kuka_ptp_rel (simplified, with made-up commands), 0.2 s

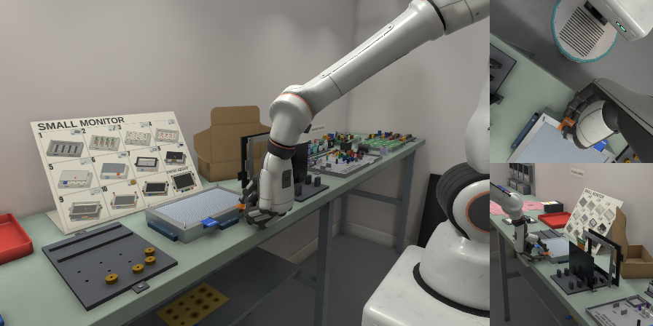R joints -21 -9 134 -17 42 -165, 517 117 38, 83 3 -56, -56 6 -83, 17, tips 21 46 176, 33 87 178, 9 83 176, -14 58 91, -31 56 82. Torso joints 405. Base. Camera 34 639 339, 66 -70 -25, -73 -68 -2

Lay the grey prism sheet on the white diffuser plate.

PTP_REL {A1 -0.49, A2 -1.48, A3 1.18, A4 -0.33, A5 0.40, A6 0.51}
GRIP(21.3)
SET_middle({middle_x 0.2, middle_y 1.4, middle_z 1.1})
SET_ring({ring_x 0.0, ring_y -1.0, ring_z 0.7})
SET_little({little_x -0.6, little_y -0.1, little_z 1.8})
